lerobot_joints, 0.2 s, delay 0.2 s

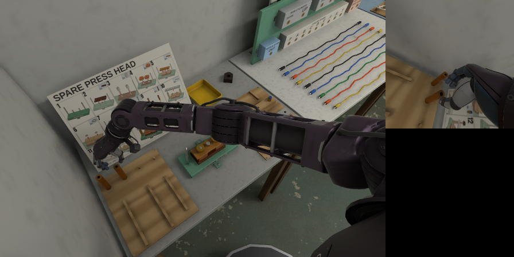R joints 56 20 -47 51 67 -57 -33, 639 -107 113, 0 0 -100, 69 72 0, 31, tips 12 17 104, 20 61 105, 6 61 105, -8 34 55, -18 33 50. Torso joints 759. Base. Camera 245 63 741, 30 -50 -81, -90 -44 -6
{"j1.pos": 55.7, "j2.pos": 20.3, "j3.pos": -47.2, "j4.pos": 51.2, "j5.pos": 67.2, "j6.pos": -57.4, "j7.pos": -33.4, "grip.pos": 39, "thumb_x.pos": 12.4, "thumb_y.pos": 17.5, "thumb_z.pos": 104.3, "index_x.pos": 20.1, "index_y.pos": 61.1, "index_z.pos": 105.0, "middle_x.pos": 5.5, "middle_y.pos": 61.3, "middle_z.pos": 105.0, "ring_x.pos": -8.0, "ring_y.pos": 34.0, "ring_z.pos": 55.3, "little_x.pos": -17.7, "little_y.pos": 32.8, "little_z.pos": 50.1, "t1.pos": 758.9, "forward.pos": 0.0, "left.pos": 0.0, "turn_left.pos": 0.0}

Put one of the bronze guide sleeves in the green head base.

{"j1.pos": 55.4, "j2.pos": 20.4, "j3.pos": -47.3, "j4.pos": 51.4, "j5.pos": 66.8, "j6.pos": -57.0, "j7.pos": -33.0, "grip.pos": 38, "thumb_x.pos": 12.6, "thumb_y.pos": 17.6, "thumb_z.pos": 104.3, "index_x.pos": 20.0, "index_y.pos": 61.1, "index_z.pos": 105.0, "middle_x.pos": 5.5, "middle_y.pos": 61.3, "middle_z.pos": 105.0, "ring_x.pos": -8.1, "ring_y.pos": 33.9, "ring_z.pos": 55.3, "little_x.pos": -17.4, "little_y.pos": 32.9, "little_z.pos": 49.6, "t1.pos": 758.9, "forward.pos": -0.1, "left.pos": 0.1, "turn_left.pos": 0.0}
